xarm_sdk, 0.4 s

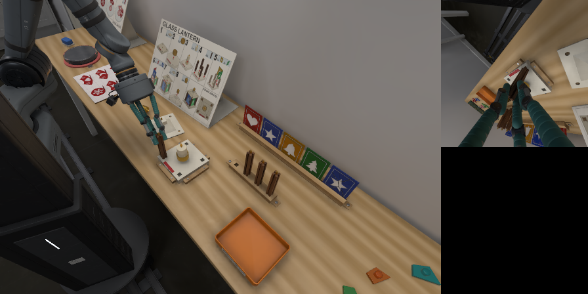R -8 -385 913, -53 -18 -83, 78 27 -56, 21. Base. Camera -571 -370 1490, 60 -25 -76, -36 -93 2
arm.set_servo_cartesian([-8.0, -385.4, 913.4, -145.8, -0.3, 109.2])
arm.set_gripper_position(140)
base.move(0.0, 0.0, 0.0)

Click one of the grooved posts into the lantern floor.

arm.set_servo_cartesian([-6.9, -384.5, 913.4, -146.2, -0.1, 109.3])
arm.set_gripper_position(207)
base.move(-0.1, 0.0, 0.0)
